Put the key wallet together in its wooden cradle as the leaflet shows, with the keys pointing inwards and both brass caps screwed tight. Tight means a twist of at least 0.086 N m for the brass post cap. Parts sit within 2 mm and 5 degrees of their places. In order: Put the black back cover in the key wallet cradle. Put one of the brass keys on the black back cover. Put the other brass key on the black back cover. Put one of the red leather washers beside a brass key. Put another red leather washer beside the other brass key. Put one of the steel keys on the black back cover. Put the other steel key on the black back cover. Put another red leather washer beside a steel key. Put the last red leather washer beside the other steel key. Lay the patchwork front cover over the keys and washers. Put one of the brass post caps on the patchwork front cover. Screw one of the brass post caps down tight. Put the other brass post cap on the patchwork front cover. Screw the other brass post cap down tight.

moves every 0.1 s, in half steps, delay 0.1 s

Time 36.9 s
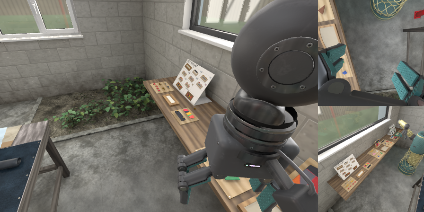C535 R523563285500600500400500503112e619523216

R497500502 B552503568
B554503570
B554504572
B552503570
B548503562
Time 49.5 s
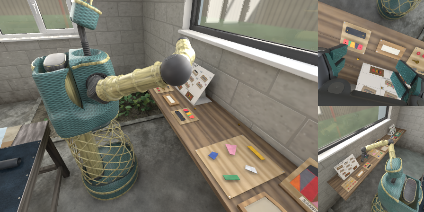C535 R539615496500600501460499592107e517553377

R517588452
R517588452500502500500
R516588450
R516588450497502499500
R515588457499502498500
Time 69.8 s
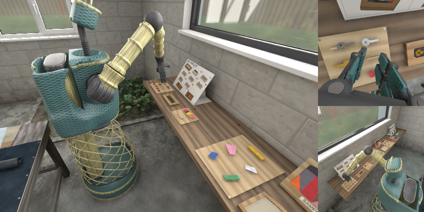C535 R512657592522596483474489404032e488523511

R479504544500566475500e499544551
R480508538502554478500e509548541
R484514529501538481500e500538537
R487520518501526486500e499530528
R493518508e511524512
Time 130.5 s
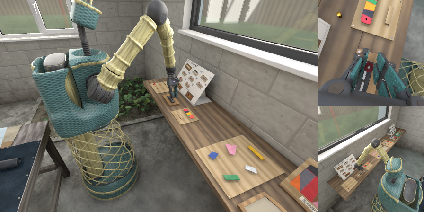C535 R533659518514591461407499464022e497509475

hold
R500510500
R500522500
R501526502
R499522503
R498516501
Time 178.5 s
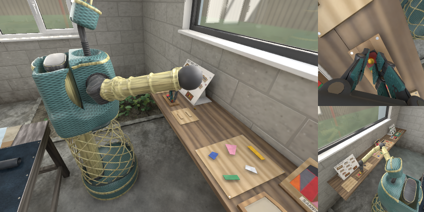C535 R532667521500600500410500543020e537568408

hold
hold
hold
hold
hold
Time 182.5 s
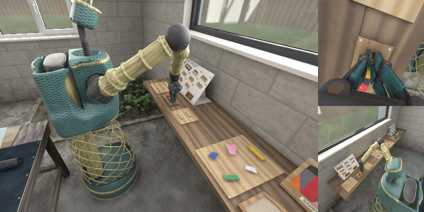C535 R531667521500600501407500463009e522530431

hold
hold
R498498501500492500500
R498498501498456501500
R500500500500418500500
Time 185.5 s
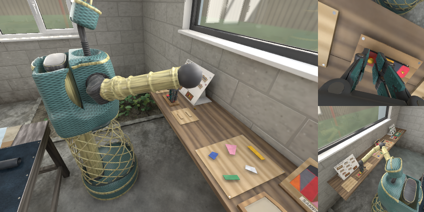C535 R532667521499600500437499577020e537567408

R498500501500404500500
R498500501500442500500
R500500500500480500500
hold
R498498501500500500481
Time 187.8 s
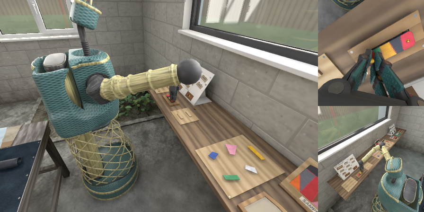C535 R531667521500600500559500581009e535561411

R500504500500602500500
R500504500500602500500
R500504500500602500500
R500504500500602500500
R500504500500604500500e494482510
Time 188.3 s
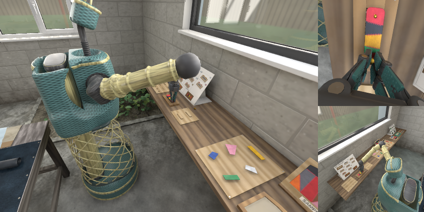C535 R531667521500600500600500497009e533554414

R500502500500604500500
R500502500500602500500
R500502500500602500500
R500502500500604500500
R500502500500604500500
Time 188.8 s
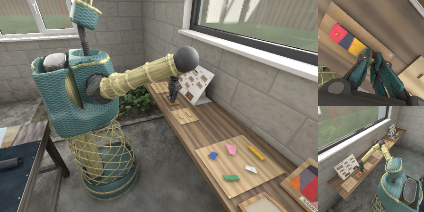C535 R531667521499600500554501416009e531548418

R500502500500602500500
R500502500500602500500e490474519
R500502500500602500500
R500502500500602500500
R500502500500602500500
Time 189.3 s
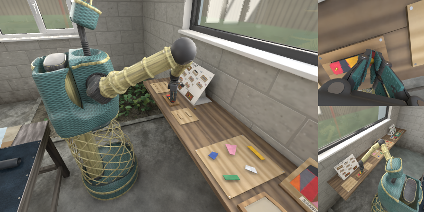C535 R531667521499600501460500408009e527539423

R500502500498602501500
R500502500498596501500
R500502500499560498500
R500502500499520498500
hold
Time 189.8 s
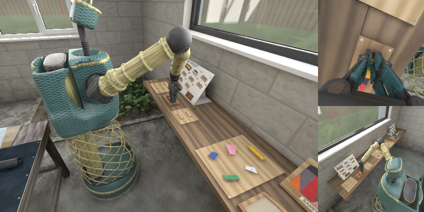C535 R531667521500600500408500460009e523532430

hold
R500500500
R500500500500500500510
hold
hold
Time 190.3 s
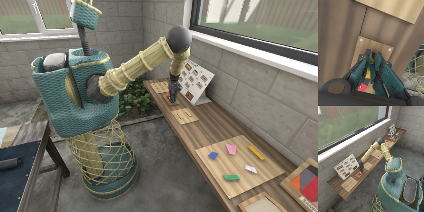C535 R532667521499600500408500461019e523532429

hold
R498498501500492500500
R498498501500456500500
R500498500500418500500
R500498500500402500500
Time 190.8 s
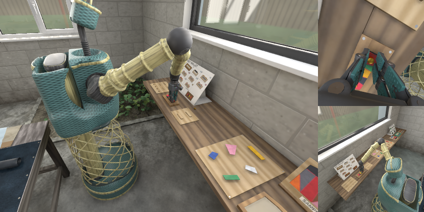C535 R531667521499600500426500433020e525535426

R500500500499398498500
R499500503499396498500e518540471
R499500503500398500500
R500500500500398500500
R499500498500398500500
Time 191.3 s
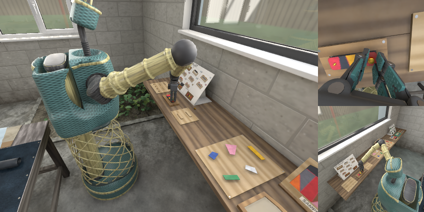C535 R532667521500600500513500401020e530546419

R498500501500398500500
R498500501500398500500
R500500500500398500500
R500500500500396500500
R498500501500396500500
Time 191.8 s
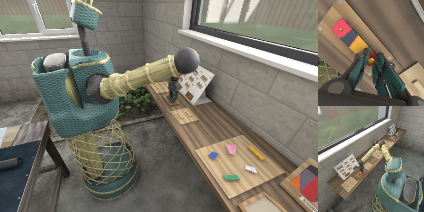C535 R531667521500600500590501456020e532553415

R501500502500398500500
R500500500500398500500
R500500500500398500500e509526488
R498500501499398498500
R498500501500398500500
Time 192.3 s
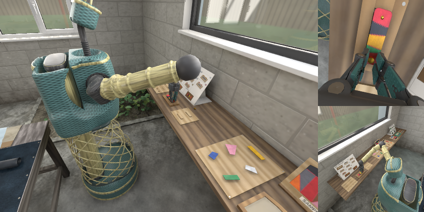C535 R532667521500600500587500549020e535559412

R500500500500398500500
R500500500500398500500
R498500501500396500500e505522493
R499500503500396500500
R500500500499398498500
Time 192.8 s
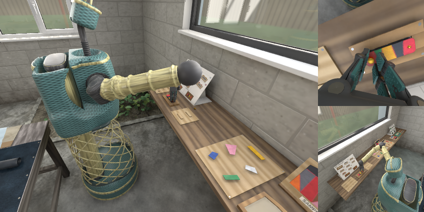C535 R532667521499600500508500600020e536564410

R500500500499398498500
R498498501500398500500
R498498501500398500500e505520493
R500500500500398500500
R500502500500404500500
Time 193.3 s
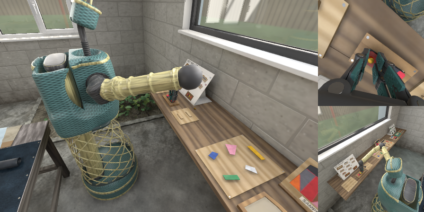C535 R532667521500600500422499563020e537569408

R500500500500440500500
hold
hold
R498500501500500500481
hold
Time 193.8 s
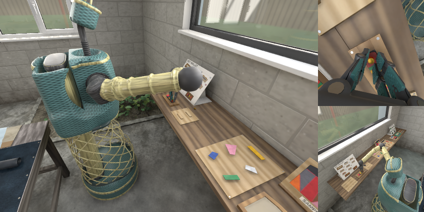C535 R532667521499600500408499540013e537569408

hold
hold
hold
hold
R500500500500544500500
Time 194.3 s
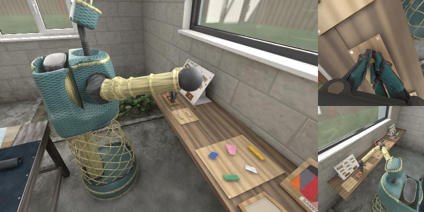C535 R531667521499600500408499540010e537570408

R500502500500586500500
R500502500500600500500
R500504500500602500500e498492505
R500504500500602500500
R500502500500602500500
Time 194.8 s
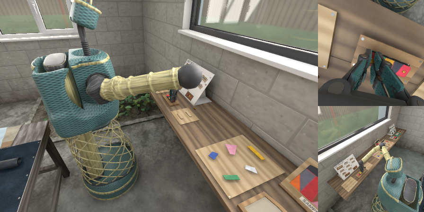C535 R532667521500600500465499594010e537567409

R500504500498602501500
R500504500500604500500
R500502500500604500500
R500502500500602500500e497488506
R500502500500602500500
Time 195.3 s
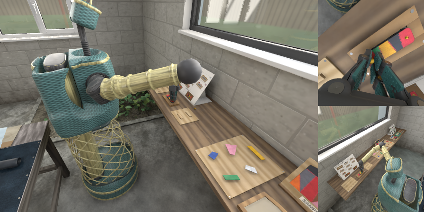C535 R531667521500600500566500576010e535561411

R500502500500602500500
R500502500500602500500
R500502500500602500500
R500502500500604500500
R500502500500604500500e494482510
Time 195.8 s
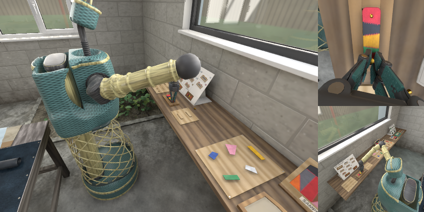C535 R531667521499600500599501488010e534556414

R500502500500602500500
R500502500500602500500
R500502500500602500500
R500502500499604498500
R500502500499604498500
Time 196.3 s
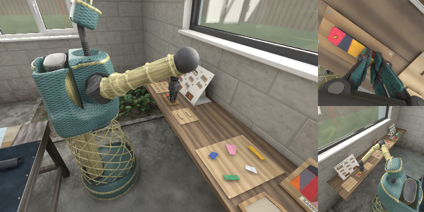C535 R531668521499600500546501411010e531549417

R501500502500602500500e491476517
R501500502500604500500
R501500502500604500500
R501500502500604500500
R501500502500606500500
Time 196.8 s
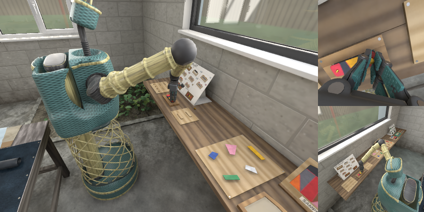C535 R531668521499600500462500407010e529543421

R501500502500606500500
R500500500500596500500
R500500500499560498500
hold
R501500502500504500500
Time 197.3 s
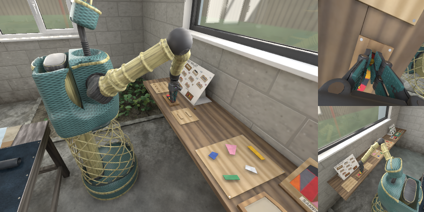C535 R531668521500600500409500459010e524533428

hold
hold
R500498500
R500498500500500500511
hold
hold
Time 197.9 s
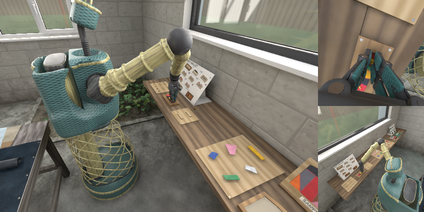C535 R532668521499600500409499459020e524534428

hold
R500498500
R500490500
R498480501e497498486
R498466501
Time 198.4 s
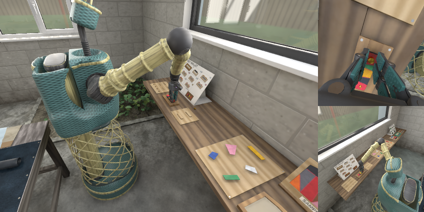C535 R532666521500600500409500459021e524533428

R502460499500498500503
R505462497500488500500
R513470495500476500500
R526478490500458500500
R536486482500442500500
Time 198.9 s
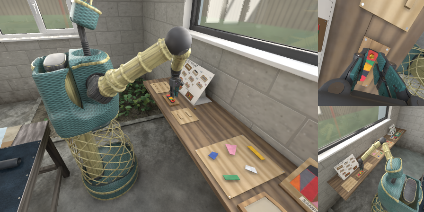C535 R535656519500600500418500443024e522533419

R542492481500430500500
R547498478500422500500
R550500479499418498500
R550500479499416498500
R550500479500416500500
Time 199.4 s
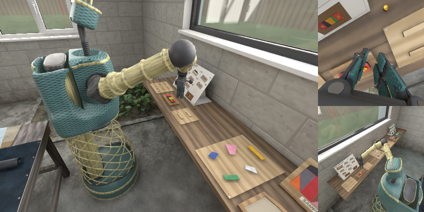C535 R548655513500600500478500403024e526544408

R549500477500416500500
R549502477499418498500
R550500479499418498500
R548500480500416500500
R548500480500416500500e509538475
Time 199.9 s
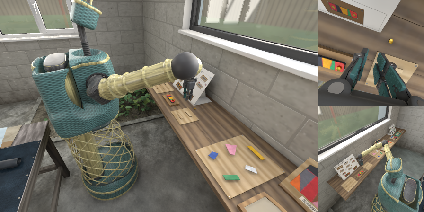C535 R562655507499600500554501416024e529554400

R549506477499416498500
R547512478499418498500
R542522481500428500500
R535530485500438500500
R526534490499454498500
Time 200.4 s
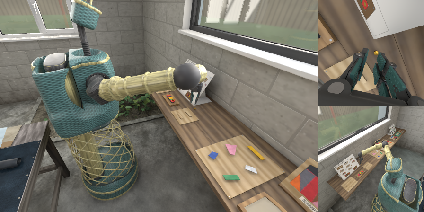C535 R574660502499600500596501471024e531564397

R517532493499472498500
R507524496500486500500
R502514499
R498506501
hold
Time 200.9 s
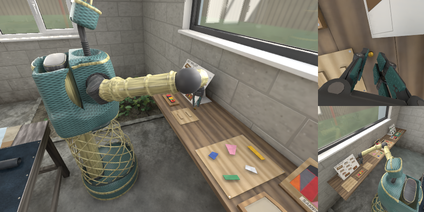C535 R576666500499600500599501485024e533567397

hold
hold
R500504500
R499512503
R499520503
R499526503
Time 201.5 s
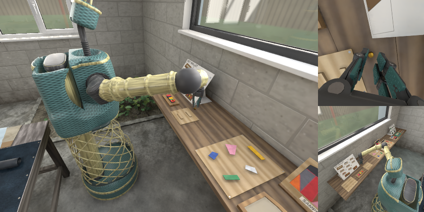C535 R576668501499600500599501484024e533568398

R498528501
R498526501
R498520501
R499512503
hold
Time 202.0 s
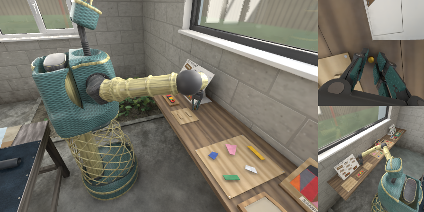C535 R576675501499600500599501484024e535570399

hold
R500498500502500499476
hold
hold
hold
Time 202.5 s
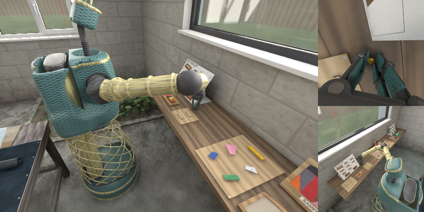C535 R576675501499600501599501484010e534570399

hold
hold
R500488500
R500476500
R498464501
